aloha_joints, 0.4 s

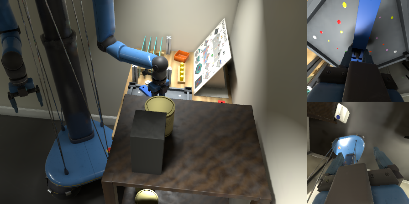R joints 0 -39 142 0 -95 0, 233 -215 163, 14 0 -99, 0 -100 0, 94. L joints 30 -9 107 -1 -99 -15, 336 368 77, -2 0 -100, 26 -97 -1, 35. Torso joints 792. Base. Camera 1264 -96 1043, -66 31 -69, 41 91 2
[0.530, -0.154, 1.867, -0.009, -1.726, -0.269, 0.37, -0.004, -0.674, 2.470, -0.001, -1.651, 0.001, 1.00, 0.792, 0.000, 0.000, 0.000]

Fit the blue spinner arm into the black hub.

[0.530, -0.154, 1.865, -0.009, -1.723, -0.269, 0.26, -0.003, -0.675, 2.470, -0.001, -1.651, 0.000, 1.00, 0.792, 0.000, 0.000, 0.000]
